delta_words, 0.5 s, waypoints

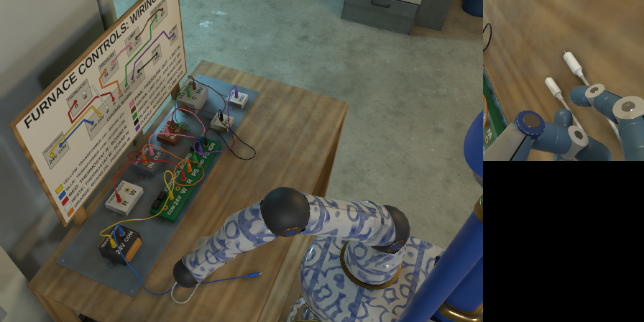R -39 1186 681, 31 64 71, -26 77 -58, 24, tips 0 29 102, 14 8 147, -13 8 147. Base. Camera 2071, 1 77 63, 100 -1 0

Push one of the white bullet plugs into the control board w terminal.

R left 6 down 14 away 26 cw 3 close 1t500500500i501500500m499500500
